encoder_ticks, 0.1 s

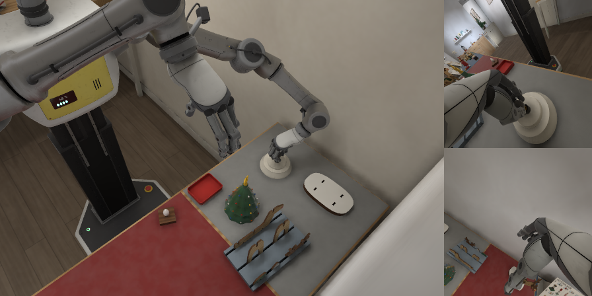R joints 114 29 -64 73 -103 95 -113, 611 105 650, 0 0 -100, 100 0 0, 104, tips 9 -10 133, 25 112 135, 7 113 135, -11 113 131. L joints 44 60 -83 32 -45 87 29, 515 547 84, 0 1 -100, 44 90 0, 12, tips 16 -38 134, 26 -65 135, 6 -67 135, -11 -61 132. Torso joints 889. Base. Camera 928 -168 1111, -45 43 -78, 67 74 2
3341,2380,1317,2883,873,3132,763,104,9,-10,133,25,112,135,7,113,135,-11,113,131,2551,2730,1108,2407,1540,3034,2383,12,16,-38,134,26,-65,135,6,-67,135,-11,-61,132,889,0,0,2048

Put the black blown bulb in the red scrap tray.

3340,2380,1316,2883,872,3131,763,104,9,-10,133,25,112,135,7,113,135,-11,113,131,2460,2814,1183,2560,1653,2846,2615,0,18,-62,124,23,-49,130,6,-58,131,-11,-61,132,891,0,0,2048
